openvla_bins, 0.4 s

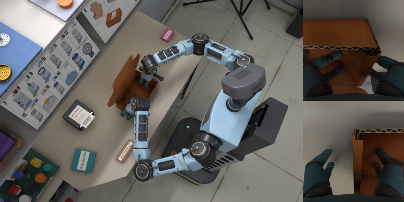R -23 -125 1605, -6 28 96, -47 84 -28, 100, tips 18 -58 131, 19 58 131, -19 58 131, -19 -58 131. L -125 35 1529, -35 9 93, -49 83 -26, 45, tips 19 30 114, 19 -31 115, -19 -30 114, -19 30 114. Base. Camera 1491, 5 -33 -94

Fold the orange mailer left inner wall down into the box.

128 128 128 128 128 128 196 128 128 128 128 128 128 128 128 128 128 128 128 127 130 129 128 127 128 93 128 125 125 128 128 128 128 132 125 128 125 125 128 128 128
